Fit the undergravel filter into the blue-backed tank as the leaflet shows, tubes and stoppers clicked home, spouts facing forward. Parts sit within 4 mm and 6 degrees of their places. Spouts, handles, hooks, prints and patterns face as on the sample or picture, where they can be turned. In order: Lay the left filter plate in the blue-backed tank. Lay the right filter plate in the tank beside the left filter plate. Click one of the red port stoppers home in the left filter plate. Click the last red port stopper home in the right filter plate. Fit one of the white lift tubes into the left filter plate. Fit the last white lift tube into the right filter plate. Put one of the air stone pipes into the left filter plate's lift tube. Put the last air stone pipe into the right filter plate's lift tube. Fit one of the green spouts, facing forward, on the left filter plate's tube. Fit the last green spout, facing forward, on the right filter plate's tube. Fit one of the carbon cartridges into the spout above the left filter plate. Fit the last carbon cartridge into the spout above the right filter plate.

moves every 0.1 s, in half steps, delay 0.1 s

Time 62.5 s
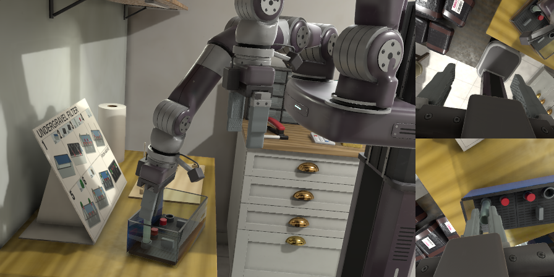C516 R473612460483598504530501595015e521511496 L517552429500600500472500596094e556440448

R502514502
R500514502
R500518502
R500526502
R498532504
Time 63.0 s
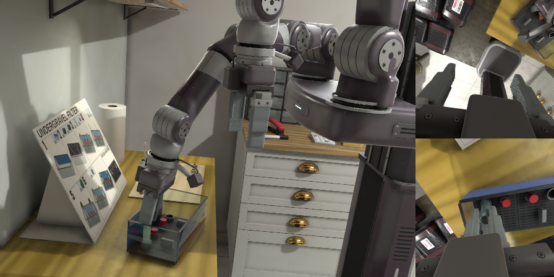C516 R473614460483598505530500595015e521515496 L518552430500600500472500596094e555440448

R498536504
R498538504
hold
hold
R498534504
R500520504
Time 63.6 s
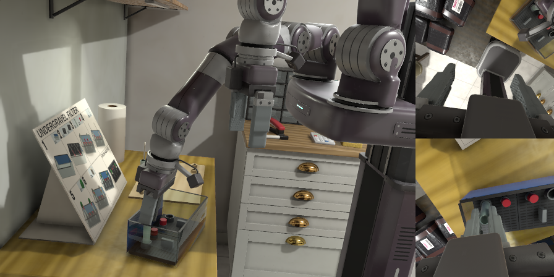C516 R473614460483598505530500595015e521516496 L518552430500600500472500596094e555440448

R502506504
R502496504
R502488504
hold
hold
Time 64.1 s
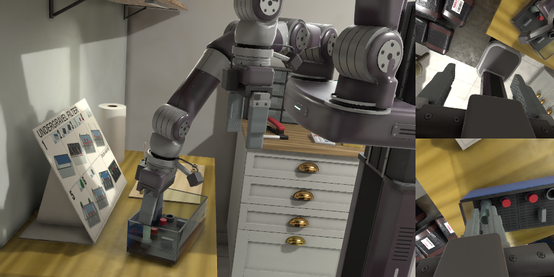C516 R473613460483598504530501595015e521512496 L517552429500600500472500596094e556440448

R502496502
hold
hold
R502504500
R504508500500500500513
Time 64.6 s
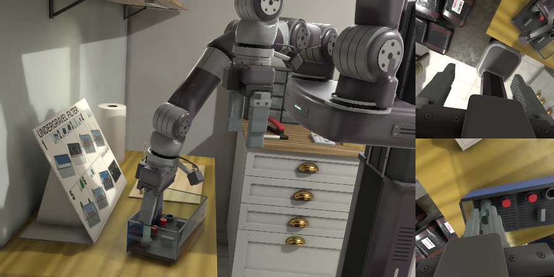C516 R473613460483598504530501595015e521513496 L517552429500600500472500596094e556440448

R504506500
hold
hold
R500496504
R500480504
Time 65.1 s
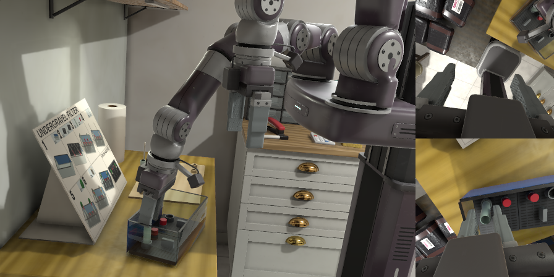C516 R473614460483598505530501595028e521514496 L517552429500600500472500596094e556440448

R500462508498500500509
R499448522498500498500
R496448538500500496500
R495464546
R493484553500500496500
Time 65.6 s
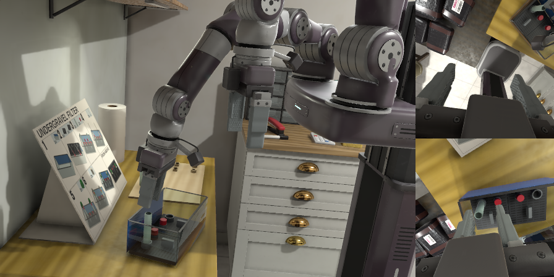C516 R472603467485599503530501595037e519499499 L517552429500600500472500596094e556440448

R488494567500500496500
R485498581500500496500
R484500595500500494500
R482500605500502494500
R481500609500502496500
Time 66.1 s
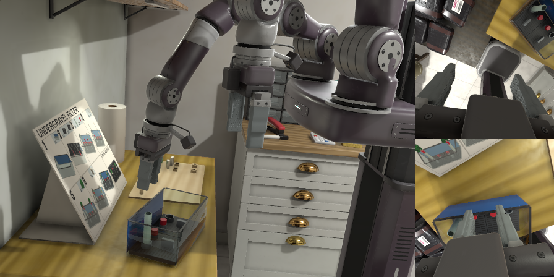C516 R468603489489599502530501595037e512492512 L517552429500600500472500596094e556440448

R481500611500500494500
R481500609500500494500
R483500607500500496500
R483500609500500496500
R481502609500500494500
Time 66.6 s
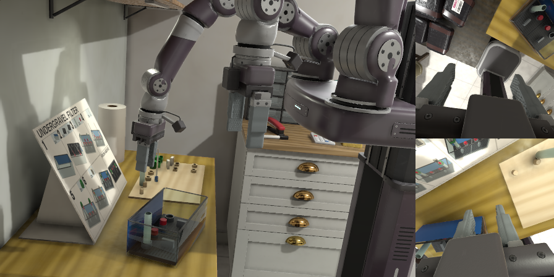C516 R463603519494600500530501595037e504489531 L517552429500600500472500596094e556440448

R481504609502500494500
R483504607502500494500
R484506597500500496500
R487508585500500496500
R489512557
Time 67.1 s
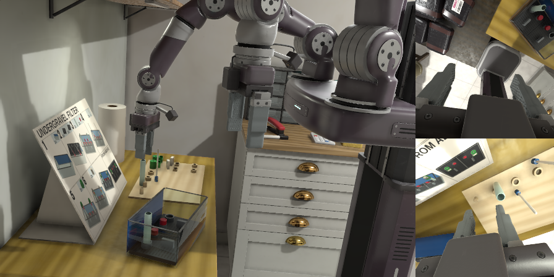C516 R458605547500600499530501595037e500492549 L517552430500600500472500596094e556440448

R496514530
R499508510
hold
hold
hold
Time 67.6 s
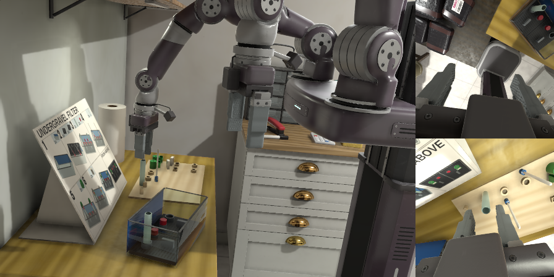C516 R457607550500600500530500595037e499494551 L517552430500600500472500596094e556440448

hold
hold
R502510502
R502522504
R502528504
R502530502
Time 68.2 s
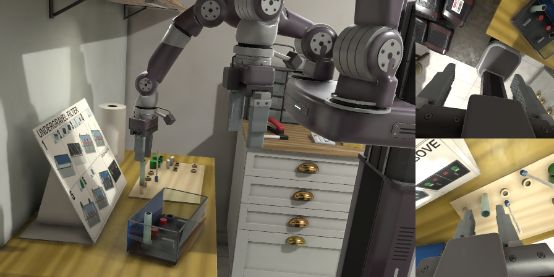C516 R457612551500600500530500595037e498498551 L517552430500600500472500596094e556440448

R502526500
R504520500
R502510500
hold
hold
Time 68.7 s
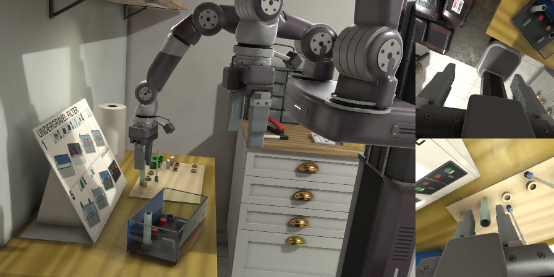C516 R457617551500600500530500595037e498502551 L517552430500600500472500596094e556440448

R502498500500500500463
hold
hold
hold
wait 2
R502482502
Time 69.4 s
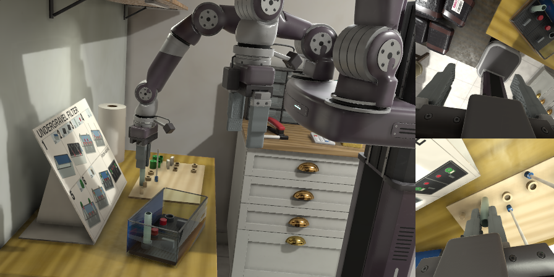C516 R457616551500600500530500595015e498502551 L517552430500600500472500596094e556440448

R502466500
R505462492
R511466483
R516474469
R521482457
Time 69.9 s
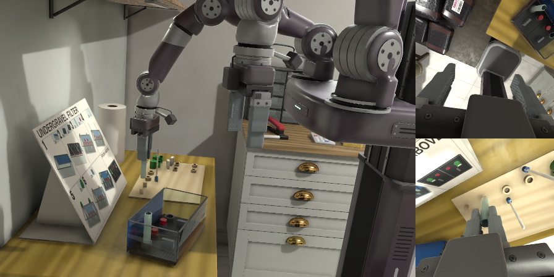C516 R459608547500600500530500595015e499494549 L517552430500600500472500596094e556440448

R525486454
R525484450
R530472438
R538460426
R539450421498500498500
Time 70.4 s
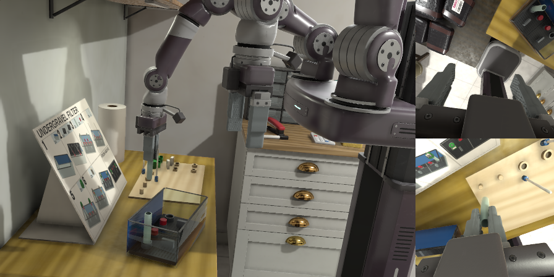C516 R467602531499600500530500595015e504485538 L517552430500600500472500596094e556440448

R539444421
R541446419
R541456419
R538470426
R532484438
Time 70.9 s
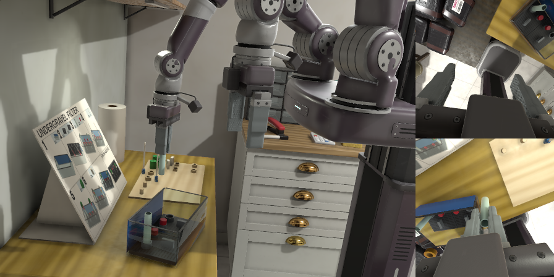C516 R478589507500600500530500595015e513475525 L517552429500600500472500596094e556440448

R525494450
R521504459
R521526457
R521546457
R516566467
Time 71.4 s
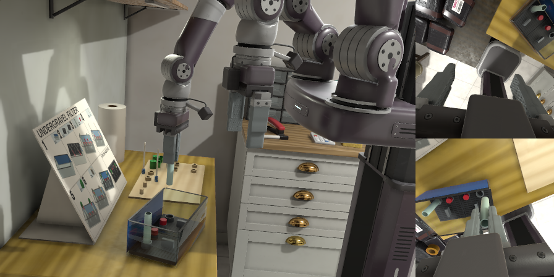C516 R483595496500600500530500595015e516479516 L517552429500600500472500596094e556440448

R511572483498500498500
R506560494
R502540500
R502518502
R502504502
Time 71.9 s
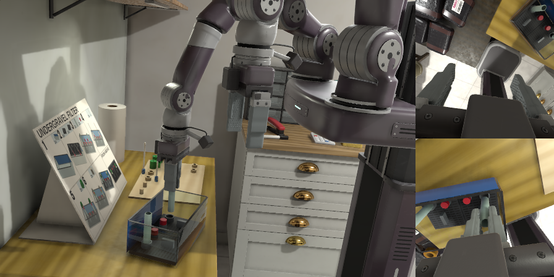C516 R484608493501600499530500595015e513491512 L517552429500600500472500596094e556440448

hold
hold
R500504502502500502500
R498512502
R498514502500500502500
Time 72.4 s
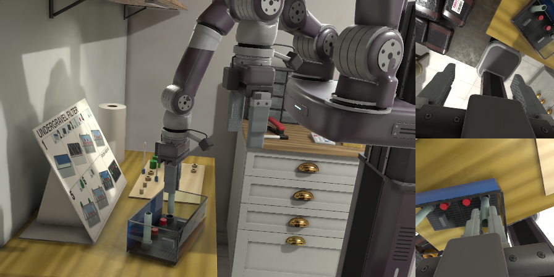C516 R484610493501600501530499595015e513492512 L517552429500600500472500596094e556440448

R500512502
R502512502
R502512502
R502512502
R502514502
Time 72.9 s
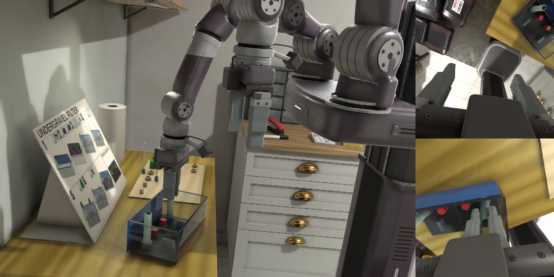C516 R484614493500600500530500595015e512496511 L517552429500600500472500596094e556440448

R502520502
R502526502
R502532502
R502536502
hold
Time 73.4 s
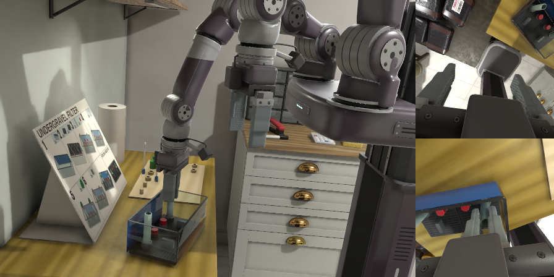C516 R484615493500600500530500595015e512497511 L518552430500600500472500596094e555440448

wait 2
R502534502
R502520502
R502506502
R502496502
R502488502
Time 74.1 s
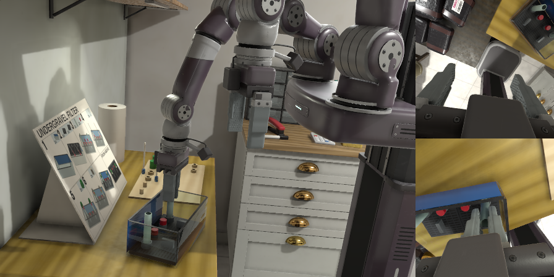C516 R484615493500600500530500595015e512496511 L517553429500600500472500596094e556440448

R502488502
hold
hold
hold
R500504502
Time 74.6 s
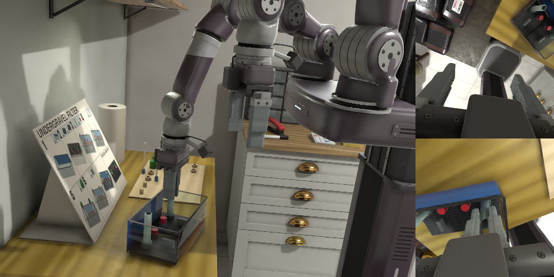C516 R484613493500600500530500595015e512495511 L517552429500600500472500596094e556440448

R500510500500500500513
hold
hold
hold
R502496502
R502484502
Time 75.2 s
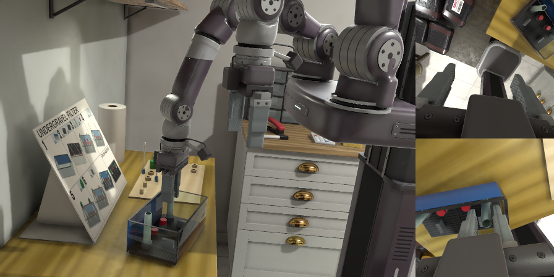C516 R483615493500600500530500595028e512496511 L517552429500600500472500596094e556440448

R502468504
R500458508500498502500
R499456518500496504500
R491452545502494504500
R482454573502494506500
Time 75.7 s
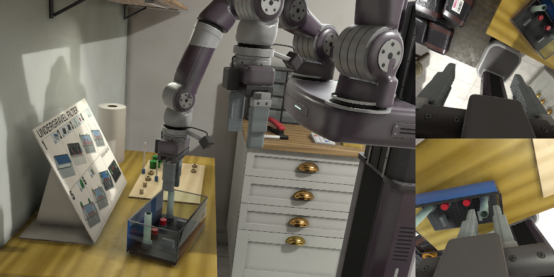C516 R483605496498600500528500596028e513486515 L517552429500600500472500596094e556440448

R480466593502492506500
R478478602502492506500
R476486606502492508500
R476492606502492508500
R477496608502492508500
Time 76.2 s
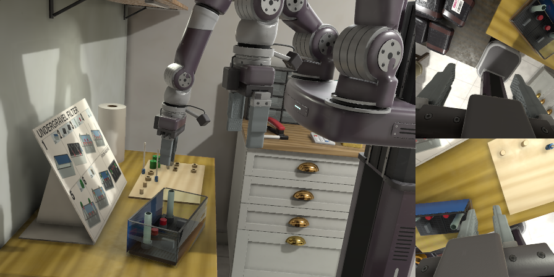C516 R477598522492600501521501598028e510478532 L517552429500600500472500596094e556440448

R477500608502492506500
R477500608502490506500
R477500608502490508500
R478500600502492508500
R481502585502494506500
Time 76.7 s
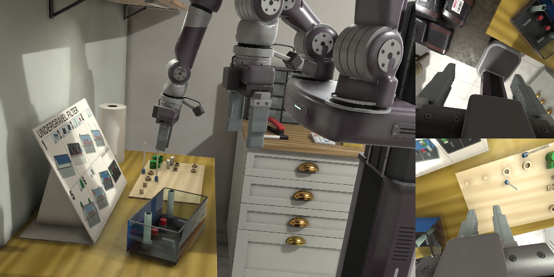C516 R471598550486599501512501599028e506477552 L517552430500600500472500596094e556440448

R486506561502496504500
R492510535
R497506516502500502500
hold
hold
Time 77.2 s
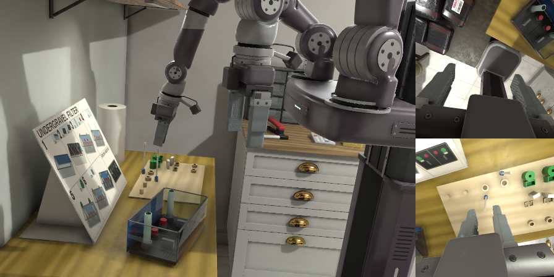C516 R468600561483599502510500600028e505479558 L517552430500600500472500596094e556440448

hold
R500516500
R500534498
R500538498
R502532500
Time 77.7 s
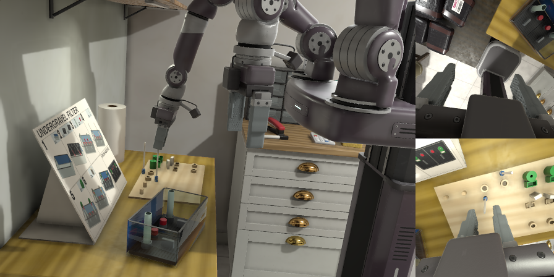C516 R468605561483599502510500600028e503485558 L517552430500600500472500596094e556440448

R502518500
hold
hold
hold
R500498500500500500472
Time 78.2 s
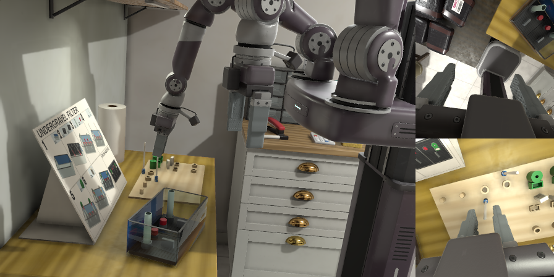C516 R468609561483599502510500600028e503487558 L517552430500600500472500596094e556440448

hold
hold
hold
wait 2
R502482502
R502464500
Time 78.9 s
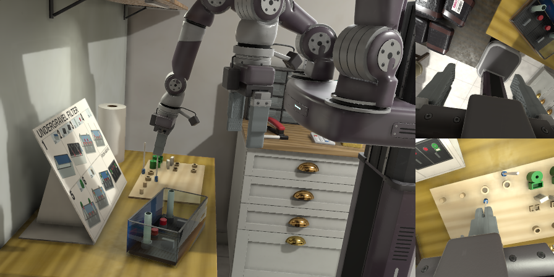C516 R468607561483599502510500600003e503486558 L517552430500600500472500596094e556440448

R504454494
R505448482500502500500
R505442456500504500500
R506438430500506500500e519448449 Le498502500
R508446409498506500500
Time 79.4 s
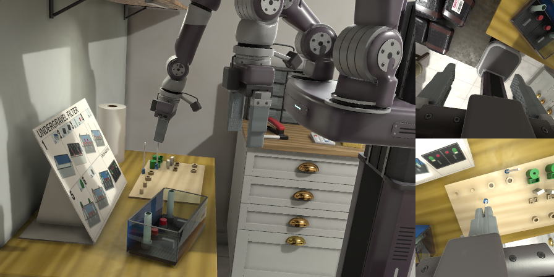C516 R468593552482598503513499599003e508473551 L517552430500600500472500596094e556440448

R510458397498506500500
R511470393500506498500
R509476393498506500500
R509480391498506500500
R509484391498506500500
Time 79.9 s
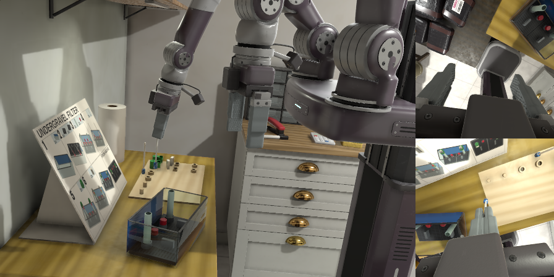C516 R470584520482598504519499598003e515468532 L517552429500600500472500596094e556440448

R509488391498506500500
R509488391498506500500
R509490389
R509494391498504500500
R509494391498506500500
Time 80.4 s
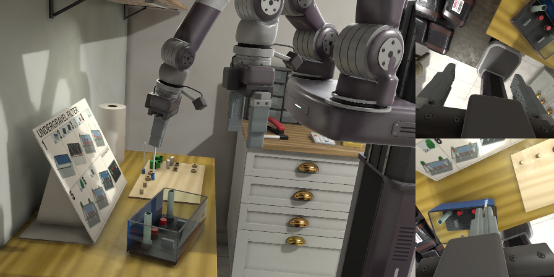C516 R471581493482598505524499597003e520472515 L517552429500600500472500596094e556440448

R509496393498506500500
R510496397498506500500
R508498403498506500500
R507500421
R507500443498502500500
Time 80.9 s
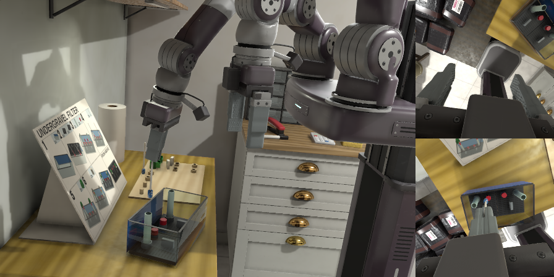C516 R473581466483598506529499596003e524483501 L517553429500600500472500596094e556440448

R504506464498502500500
R503512480
R501508490
hold
hold
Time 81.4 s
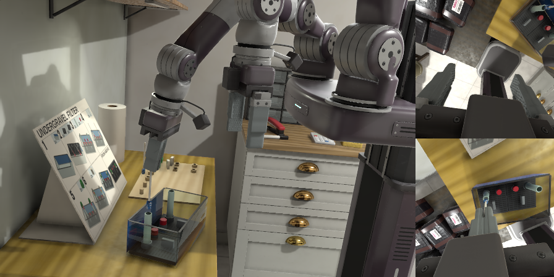C516 R474583460483598505530500595003e524488498 L517552429500600500472500596094e556440448

hold
R500506504
R500514504500500498500
R500514504
R502512502
R502510502
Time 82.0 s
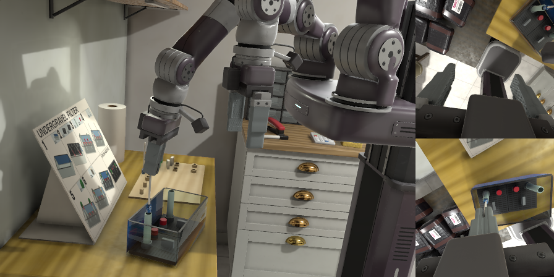C516 R473586460484599505530500595003e523490498 L517553429500600500472500596094e556440448

R502510502
R502506502
hold
hold
R502512502
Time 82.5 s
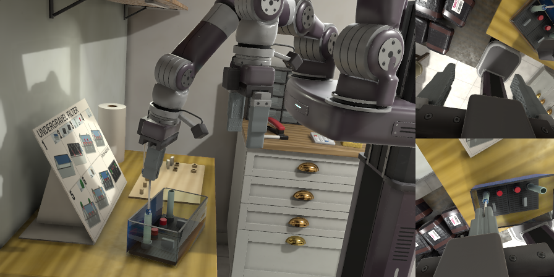C516 R473588460484599505530500595003e523492498 L517552429500600500472500596094e556440448

R502528502
R502538502
R502544502500500500500
R502548502
R502548502
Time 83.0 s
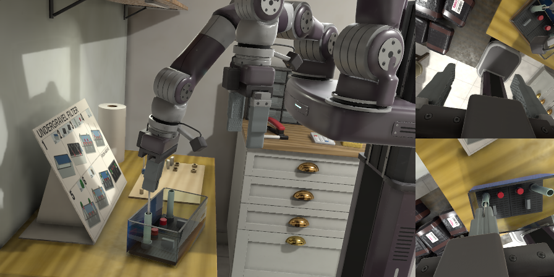C516 R473598460484599506530499595003e522501497 L517552429500600500472500596094e556440448

R502538502
R502526502
R500518502
R502514504
R502506502
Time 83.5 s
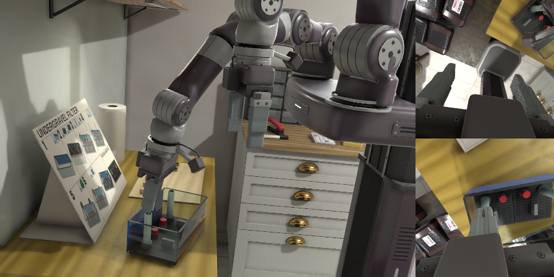C516 R473607460484599506530499595003e521508496 L517552429500600500472500596094e556440448

hold
hold
R502502502500500500522
hold
hold
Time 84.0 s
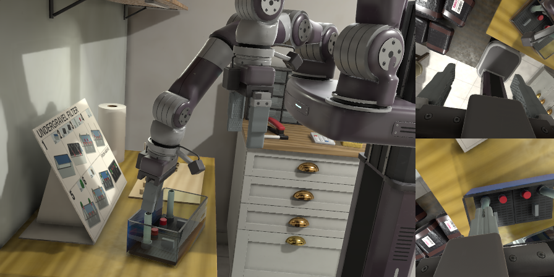C516 R473607460484599506530499595021e522508496 L517553429500600500472500596094e556440448

hold
R502494504
R500480504
R500464508
R497456524500500500503
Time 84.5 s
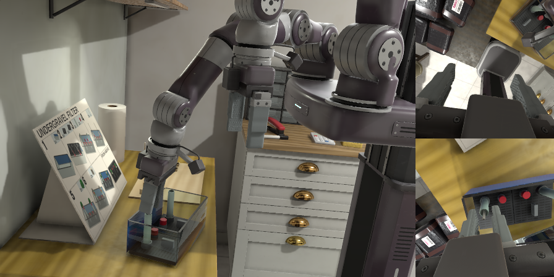C516 R473604461484599506530499595025e521504497 L517552429500600500472500596094e556440448

R495458542
R495474550
R493488555
R490496569
R487498583
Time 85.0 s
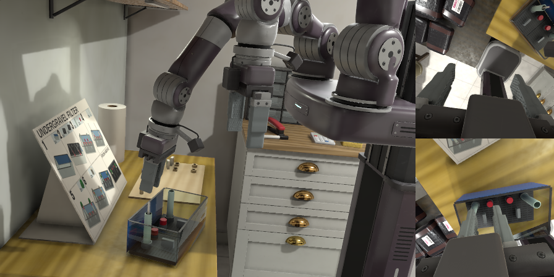C516 R471598473484599505530500595028e518492504 L517552429500600500472500596094e556440448

R484498595
R484498605
R485500607
R482500605
R482498605
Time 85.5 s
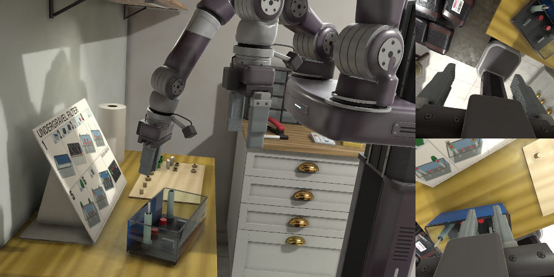C516 R467598500484599505530500595028e512485519 L517552429500600500472500596094e556440448

R485498607
R483498607
R483498607
R483498607
R483498609
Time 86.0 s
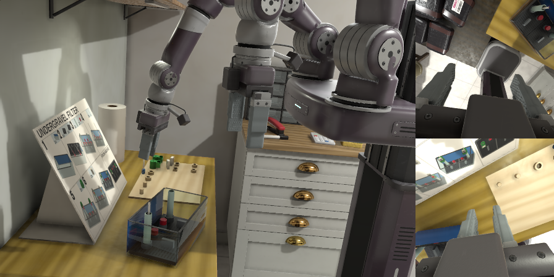C516 R462598529484599505530500595028e506482537 L517552429500600500472500596094e556440448

R483498607500500502500
R483500607
R483500607
R482500605
R484500599
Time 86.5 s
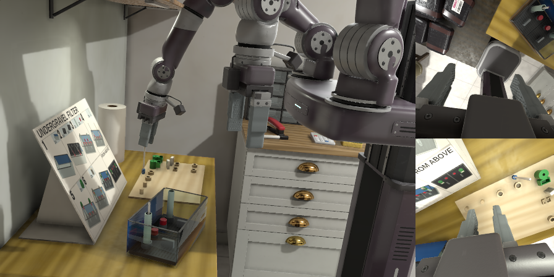C516 R458598558484599504530501596028e504483556 L517552430500600500472500596094e556440448

R485500587
R490504561502502502500
R496506532
R499504512
R500500502
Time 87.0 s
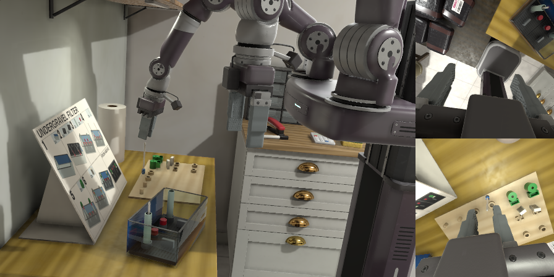C516 R455600575483598505530500595028e503486565 L517552430500600500472500596094e556440448

hold
hold
hold
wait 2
R502498498
hold
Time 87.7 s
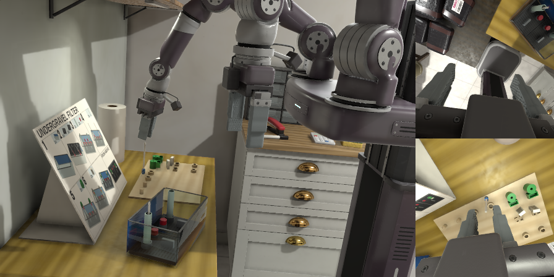C516 R455600575483598505530500595028e503486565 L517552430500600500472500596094e556440448

hold
hold
R504514502
R504532502
R504538500
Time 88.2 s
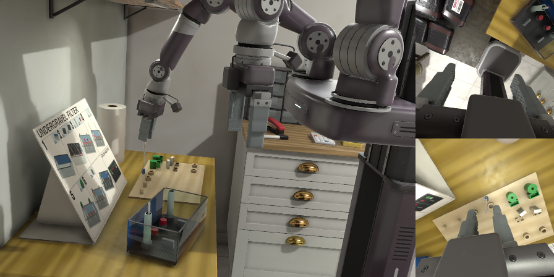C516 R455604575483598505530500595028e502489565 L517552430500600500472500596094e556440448

R502532500
R502518500
R502504500500500500500
hold
R502498500
R502498500500500500472
